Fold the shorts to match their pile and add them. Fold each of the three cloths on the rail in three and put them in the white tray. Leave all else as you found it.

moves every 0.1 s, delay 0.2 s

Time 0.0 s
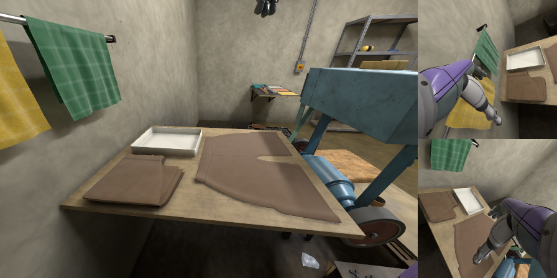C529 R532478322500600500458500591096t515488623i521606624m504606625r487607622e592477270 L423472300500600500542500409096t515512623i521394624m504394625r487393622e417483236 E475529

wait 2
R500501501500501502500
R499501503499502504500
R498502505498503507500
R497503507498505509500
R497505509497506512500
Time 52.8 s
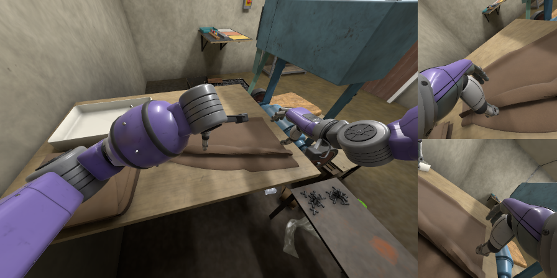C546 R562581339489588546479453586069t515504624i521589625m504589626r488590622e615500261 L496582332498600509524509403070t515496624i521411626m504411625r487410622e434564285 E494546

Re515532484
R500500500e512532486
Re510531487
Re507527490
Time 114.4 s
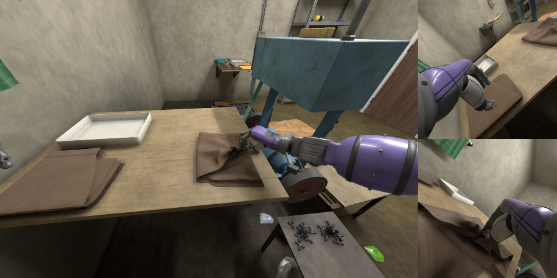C537 R536587354453579540440438551000t512544622i517555625m504556626r488549621e614539267 L396554291502599516488516402040t515481625i521426625m504426625r488425622e383530189 E500537

R518506507500490499500
R514505505500492499500
R508503503500495500500
R504502501
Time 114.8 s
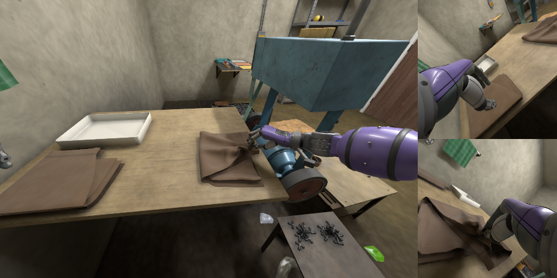C537 R544589356447579532432438541000t512544622i517555625m504556626r488549621e610536271 L396554291502599516488516402040t515481625i521426625m504426625r488425622e382530189 E500537

hold
R500500500
hold
hold
R502501500500498500500
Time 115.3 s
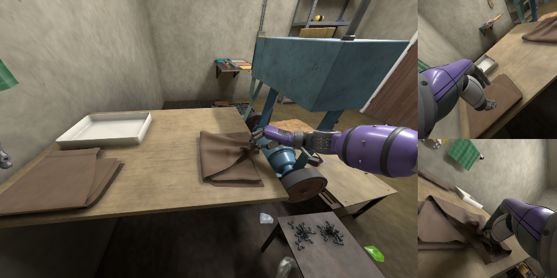C537 R546590357446579529431438538000t512544622i517555625m504556626r488550621e609537273 L396554291502599516488516402040t515481625i521426625m504426625r488425622e382530189 E500537

R505503499500495500500
R509506499500491500500
R511508499500487500500
R512510499499486499500
R512512500499489498500
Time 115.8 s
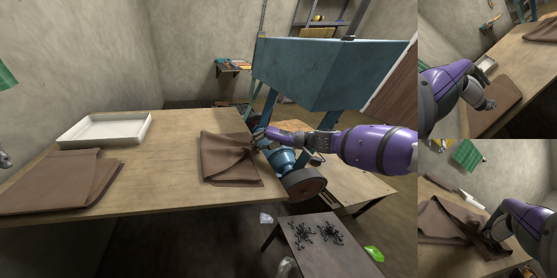C537 R548591357444579526428438533000t512544622i517555625m504556626r487550621e607538275 L396554291502599516488516402040t515481625i521426625m504426625r488425622e382530189 E500537

R510510500499492497500
R507508500499495497500
R504504500
R502502500500499499500
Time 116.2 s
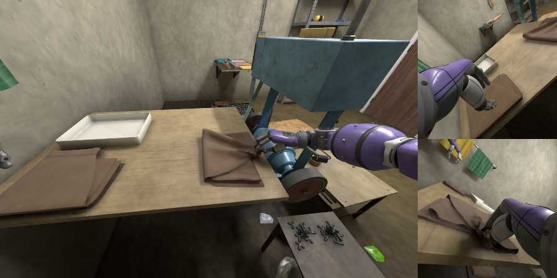C537 R553596356442580515423440521000t512544622i517555625m504556626r487550621e600542281 L396554291502599516488516402040t515481625i521426625m504426625r488425622e382530189 E500537

hold
hold
hold
R499500500
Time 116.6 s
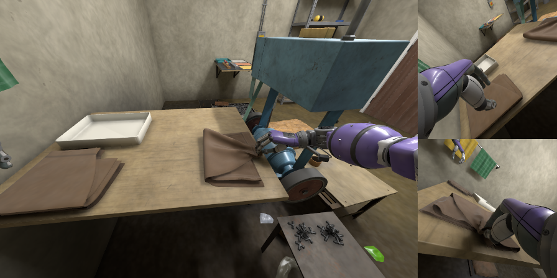C537 R554597356443581513421442519000t512544622i517555625m504556626r487550621e598543283 L396554291502599516488516402040t515481625i521426625m504426625r487425622e382530189 E500537

Rt506519492i502485494m500492496r500502501
R499500500t504503499i503497498m500501498r500509501
Rt503488502i503508500m500508499r500515500
R499499500t503484502i503511500m500509499r500513500
R499499500t502482502i502511500m500509500
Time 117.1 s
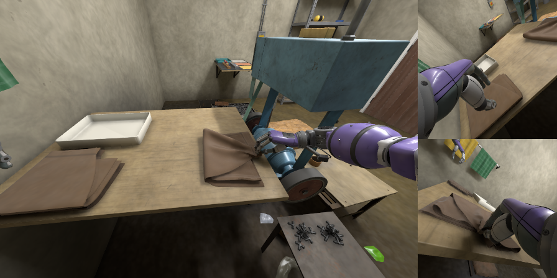C537 R554597356443581513421442519000t513543622i519556625m504558625r487555622e598543283 L396554291502599516488516402040t515481625i521426625m504426625r488425622e382530189 E500537

Rt501491501i501506500m500504501r500504500
R499500500t500498500i500501500
R498499500
Rm500499500
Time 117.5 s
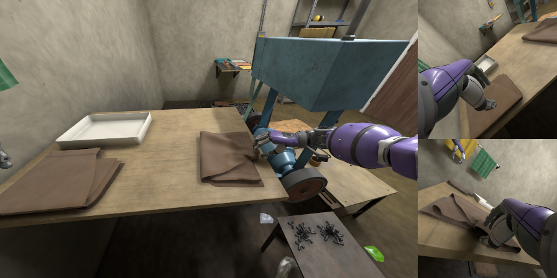C537 R553597356443581514421442519026t515526624i522567625m504567625r487566622e598542282 L396554291502599516488516402040t515481625i521426625m504426625r488425622e382530189 E500537

hold
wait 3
Re502508497
Re504513494
R500501500e504515494
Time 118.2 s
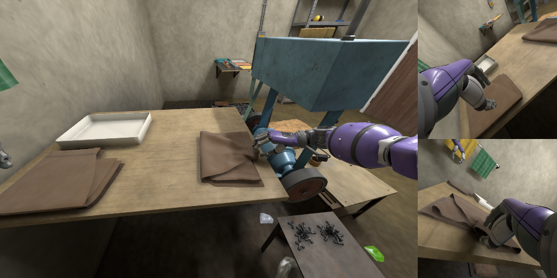C537 R553597356443581514421442519024t515527624i521566625m504566625r487567622e598542282 L396554291502599516488516402040t515481625i521426625m504426625r488425622e382530189 E500537

Re502514495
Re501515496
Re501515495
Re500515495
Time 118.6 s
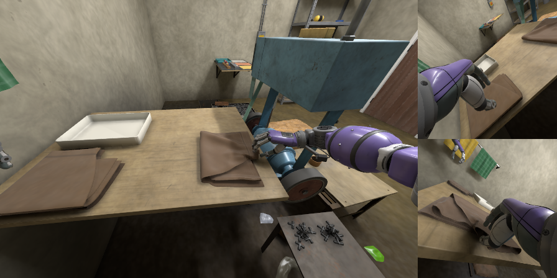C537 R553597356443581513421442519024t515527624i521566625m504566625r487567622e600548280 L396554291502599516488516402040t515481625i521426625m504426625r488425622e382530189 E500537

Re499515496
Re497515496
R500500500e497515497
Re496515497
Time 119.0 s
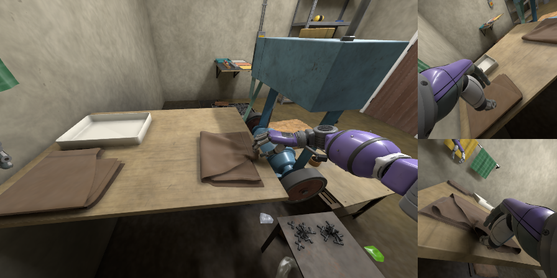C537 R553597356443581513421442519024t515527624i521566625m504566625r487567622e600555278 L396554291502599516488516402040t515481625i521426625m504426625r488425622e382530189 E500537

Re495515498
Re493515498
Re492515499
Re491515499
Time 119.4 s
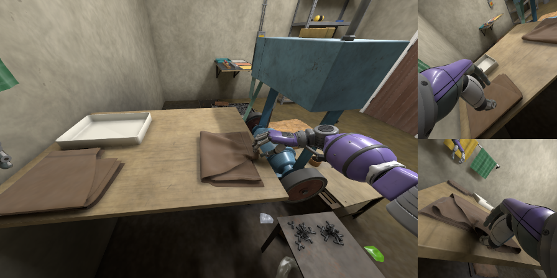C537 R553597356443581513421442519024t515527624i521566625m504566625r487567622e598561277 L396554291502599516488516402040t515481625i521426625m504426625r488425622e382530189 E500537

Re490514500
Re489514500
Re487513501
Re486512502
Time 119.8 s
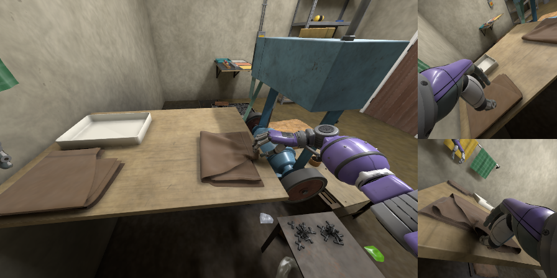C537 R553597356443581513421442519024t515527624i521566625m504566625r487567622e594567276 L396554291502599516488516402040t515481625i521426625m504426625r488425622e382530189 E500537

Re486511503
R500500500e484511503
Re484509504
Re482508505
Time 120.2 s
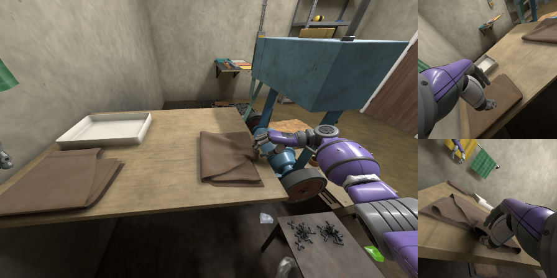C537 R553597356443581513421442519024t515527624i521566625m504566625r487567622e588573277 L396554291502599516488516402040t515481625i521426625m504426625r487425622e382530189 E500537

Re482506505
R503500500e485503505
R508500500500501500500
R514498498
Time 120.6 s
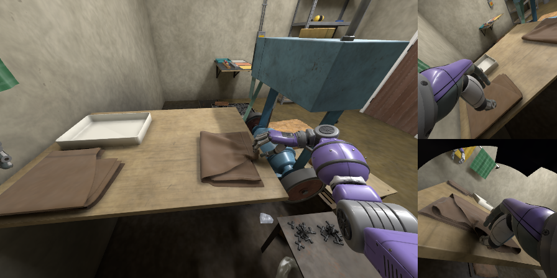C537 R553597356443581513421441519024t515527624i521566625m504566625r487567622e581576279 L396554291502599516488516402040t515481625i521426625m504426625r488425622e382530189 E500537

R520497496500502500500
R522495495500504499500
R519492493500507498500
R515486491499509497500
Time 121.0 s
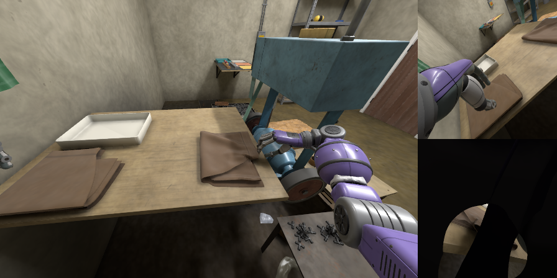C537 R558596355443581514422441520024t515527624i521566625m504566625r487567622e582576279 L396554291502599516488516402040t515481625i521426625m504426625r488425622e382530189 E500537

R511481489498511497500
R508479488498513497500
R505480486499514497500
R502483486499514497500e502517478
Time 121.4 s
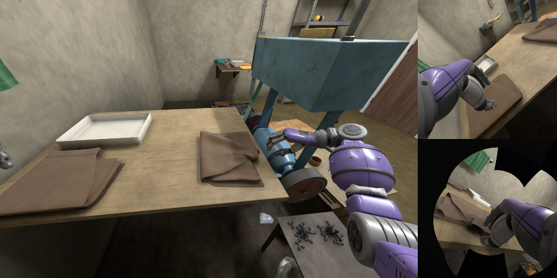C537 R565591352449583520423445531024t515527624i521566625m504566625r487567622e586581272 L396554291502599516488516402040t515481625i521426625m504426625r487425622e382530189 E500537

R500485487498514498500
R498487487498514499500
R498488486498514499500
R496488486498514499500
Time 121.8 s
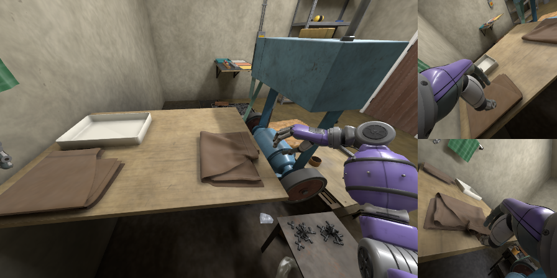C537 R567583346458586528429449548024t515527624i521566625m504566625r487567622e588588262 L396554291502599516488516402040t515481625i521426625m504426625r488425622e382530189 E500537

R495488486498514498500
R493490486498514498500
R491492485498514498500
R489493486498513498500
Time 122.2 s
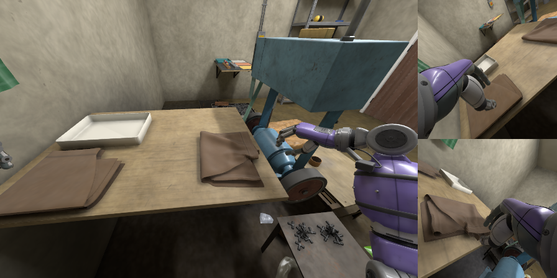C537 R566578341467588534439452564024t515527624i521566625m504566625r487567622e588593255 L396554291502599516488516402040t515481625i521426625m504426625r487425622e382530189 E500537

R488495486498513498500
R488497487498511499500
R489498490498509499500
R493499494499506499500
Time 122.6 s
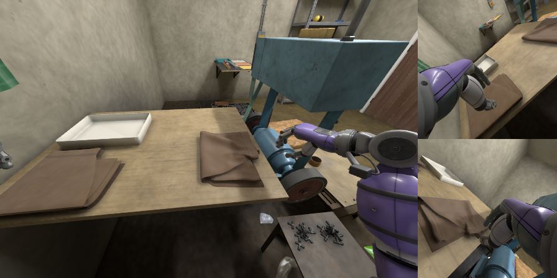C537 R562575335477590537452456576024t515527624i521566625m504566625r487567622e587596250 L396554291502599516488516402040t515481625i521426625m504426625r488425622e382530189 E500537

R497499497
hold
hold
hold
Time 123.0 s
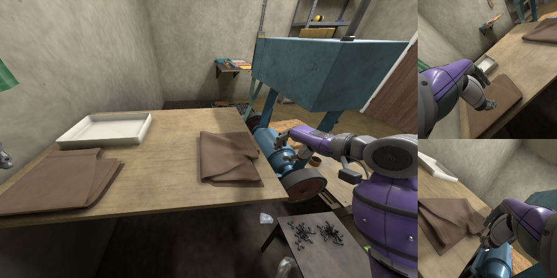C537 R559575332481591538460458581024t515527624i521566625m504566625r487567622e585598248 L396554291502599516488516402040t515481625i521426625m504426625r487425622e383530189 E500537

L505500507500502500500t500504500i500495500m500495500r500495500
L512501515500505500500t500510500i500490500m500490500r500490500
L519503525500508500500t500514500i500486500m500486500r500486500
L524503531500511500500
L527504534500512500500
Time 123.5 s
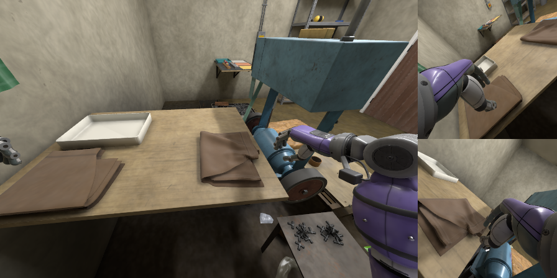C537 R559575332481591538459458581024t515527624i521566625m504566625r487567622e585598248 L399554294502599516485516403049t515485625i521421625m504421625r487420622e381529192 E500537

L530505534499512500500
L532506535499512500500
L532506534500512501500
L531506531501512500500
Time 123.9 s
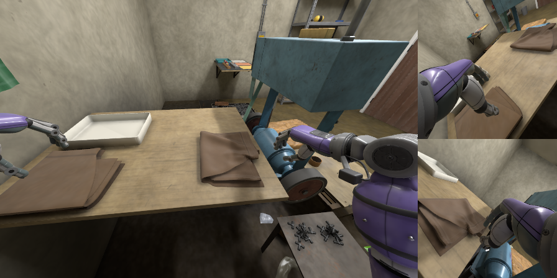C537 R559575332481591538459458581024t515527624i521566625m504566625r487567622e585598248 L410556308505599514468515406069t515495625i521411625m504411625r487411622e376529210 E500537

L532506530501513500500
L533507528500513500500
L534507528500513500500
L534507526500512500500e511502542
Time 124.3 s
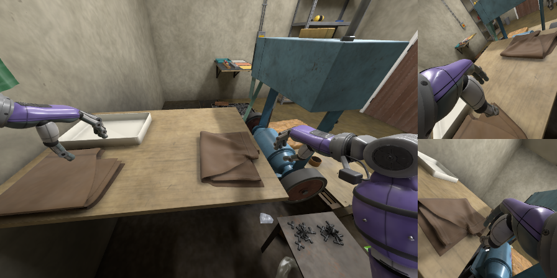C537 R559575332481591538459458581024t515527624i521566625m504566625r487567622e585598248 L423559322507599513451515414070t515496625i521411625m504411625r487410622e376532230 E500537

L535508524500512500500
L536508522500513500500
L537510521500514500500
L537509520501514500500
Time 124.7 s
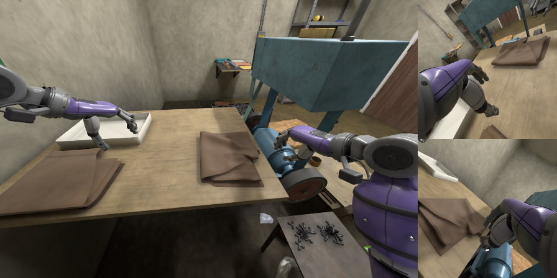C537 R559574332481591538459458581024t515527624i521566625m504566625r487567622e585598248 L438562333509599510436514424070t515496625i521411625m504411625r487410622e381533249 E500537

L540509520501514499500
L541510520501514499500
L541511519501514499500
L541512518501514499500e530505533
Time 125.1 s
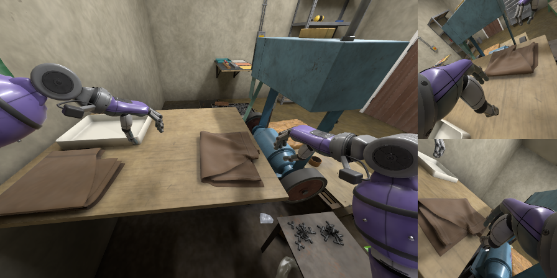C537 R559574332481591538459458581024t515527624i521566625m504566625r487567622e585598248 L455566342512599508422514440070t515496625i521411625m504411625r487410622e389536265 E500537

L541512517501514499500
L541513516501515499500
L540515514501515499500
L537518513501515499500
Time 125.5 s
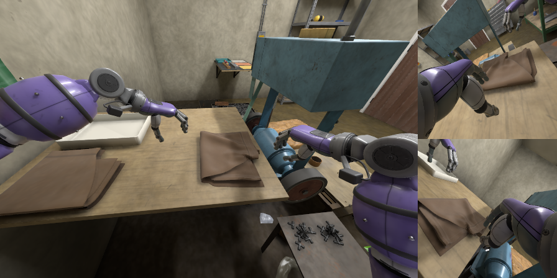C537 R559574332481591538459458581024t515527624i521566625m504566625r487567622e585598248 L473571350515599506411516458070t515496625i521411625m504411625r487410622e402539279 E500537

L533520511501514500500
L530523509501512500500
L525527507501509500500
L518525505500506500500
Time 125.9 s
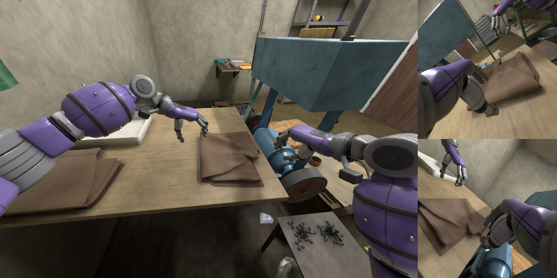C537 R559574332481591538459458581024t515527624i521566625m504566625r487567622e585598248 L488578355517599503404517479070t515496625i521411625m504411625r487410622e418544290 E500537

L512520503500505500500
L506511502
hold
hold
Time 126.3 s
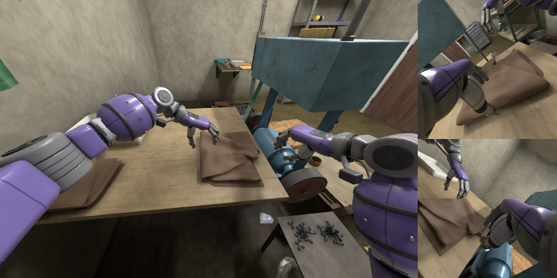C537 R559574331481591538459458581024t515527624i521566625m504566625r487567622e585598248 L497588358517599501402517490070t515496625i521411625m504411625r487410622e430549294 E500537

hold
L496506500e497500499
L493513499500501500500e497503499
L494516500
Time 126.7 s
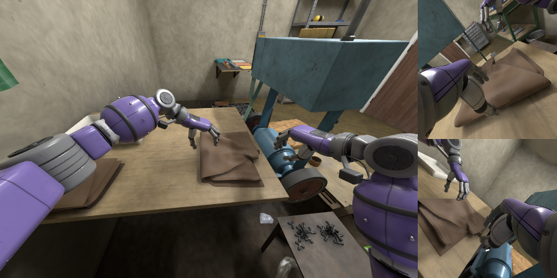C537 R559574332481591538459458581024t515527624i521566625m504566625r487567622e585598248 L497589358517599502402517490070t515496625i521411625m504411625r487410622e430549294 E500537

L497517500500501500500
L499516500
L500516500
L500510500
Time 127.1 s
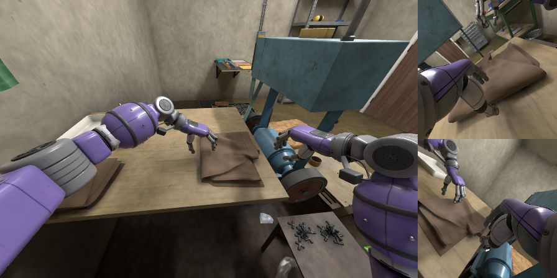C537 R559574332481591538459458581024t515527624i521566625m504566625r487567622e585598248 L495596358517599501402517492070t515496625i521411625m504411625r487410622e430551293 E500537

L500504500
hold
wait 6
L501500501
L501502501
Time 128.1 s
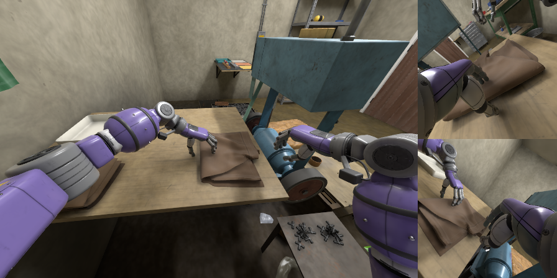C537 R559574332481591538459458581024t515527624i521566625m504566625r487567622e585598248 L495600358517599501402517492070t515496625i521411625m504411625r487410622e431553293 E500537

L501503500
L500504500
L501504500
L501504500
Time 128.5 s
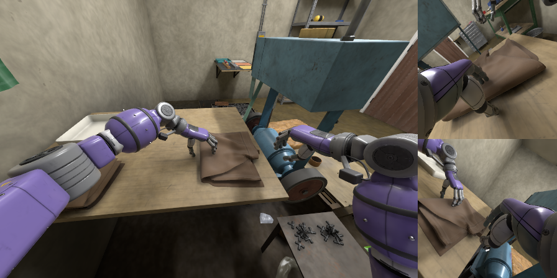C537 R559574332481591538459458581024t515527624i521566625m504566625r487567622e585598248 L495601358517599501402517492070t515496625i521411625m504411625r487410622e431554293 E500537

L501505500
L500505500
hold
Lt500498500
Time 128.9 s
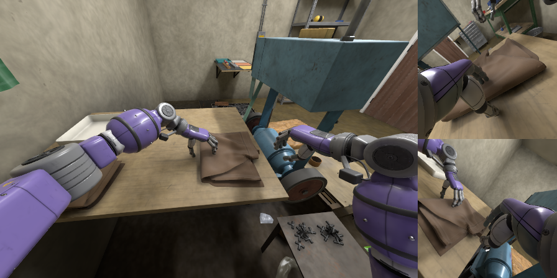C537 R559574332481591538459458581024t515527624i521566625m504566625r487567622e585598248 L496601358517599502402517492071t515497624i521411625m504411625r487410622e432554293 E500537

hold
hold
Lt500498500
Lt500497500
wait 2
Lt500496500i500502500m500501500r500505500
Lt500489501i500506501m500503500r500507500
Lt501482500i500510500m500505500
Lt501477499i500511500m500506500
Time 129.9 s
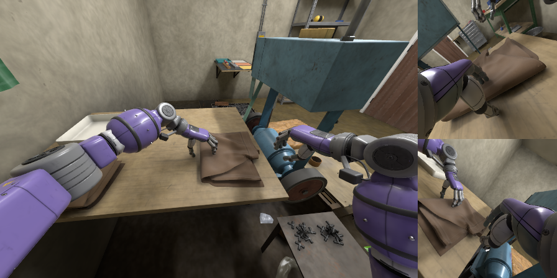C537 R559574332481591538459458581024t515527624i521566625m504566625r487567622e585598248 L496601358516599502402516492070t515496624i521412625m504411625r487413622e432554293 E500537

Lt501477497i500512499m500508499r500504500
Lt499508500i500497500m500502500r500499500
Lt499515501i500493500
L499502500i500491500
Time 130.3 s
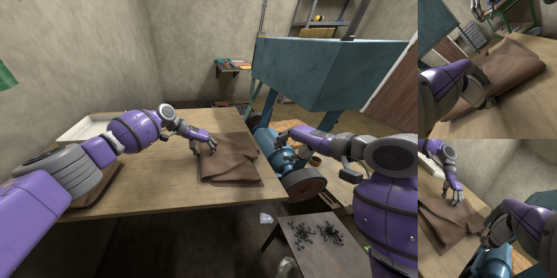C537 R559574332481591538459458581024t515527624i521566625m504566625r487567622e585598248 L496602358517599501402517492037t516473623i521424625m504419625r487419622e432554293 E500537

L499503500t500511501i500494500m500499501
Lt500511500i500499500m500499500
L499504500t500511500i500502500
L499505500t500511500
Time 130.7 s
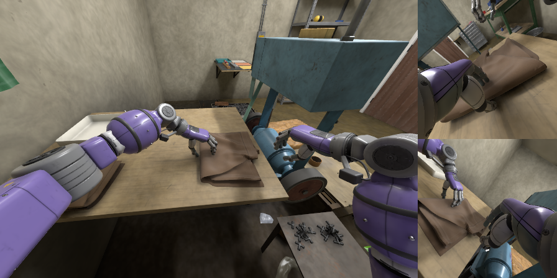C537 R559574332481591538459458581024t515527624i521566625m504566625r487567622e585598248 L496601358517598502402517492053t515484624i521414625m504417626r487416622e432554293 E500537

L498505500t500502501i500505500m500503500r500503500
Lt500496500i500502500m500501500r500506500
Lt500489499i500505500m500503500
Lt501483497i500508499m500505499r500504500
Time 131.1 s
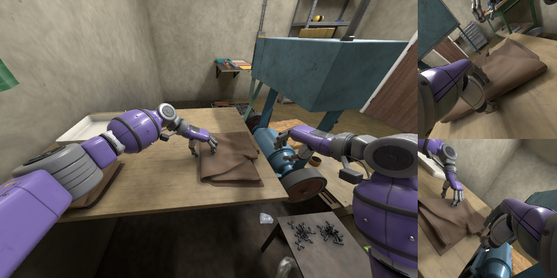C537 R559574332481591538459458581024t515527624i521566625m504566625r487567622e585598248 L496601358517599502402517492053t515486624i521418625m504418625r487418622e432554293 E500537

Lt501478496i500511499m500507499r500503500
Lt502480495i500512498m500509498r500504500
L499502500t502479494i499515497m500511498r500505500
L499503500t501489497i499512498m500509499r500506500
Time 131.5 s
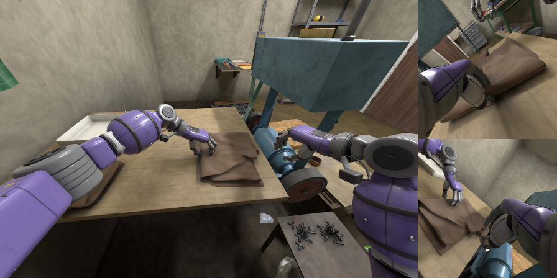C537 R559574332481591538459458581024t515527624i521566625m504566625r487567622e585598248 L496602358517599501402517492028t516467621i521425625m504423625r487424622e432555293 E500537

L499504500t500499501i500506499r500506500
Lt499505503i500504500m500504501r500505500
L499504500t499506503i500502501r500505500
L499505500t499506502i500501500
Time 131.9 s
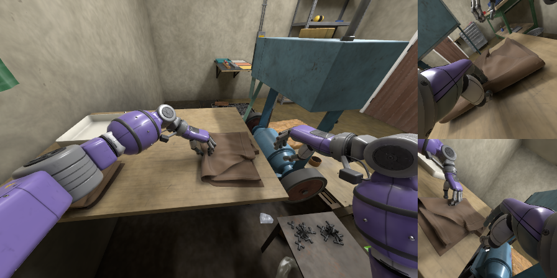C537 R559574332481591538459458581024t515527624i521566625m504566625r487567622e585598248 L496602358518598502402518492014t517459620i521432624m504430624r487430622e432555293 E500537

Lt499505501i501500500m500502500r500502500
Lt500506501i500499500m500501500r500499500
Lt500509501i500498501m500499500r500497500
Lt500508501r500496500
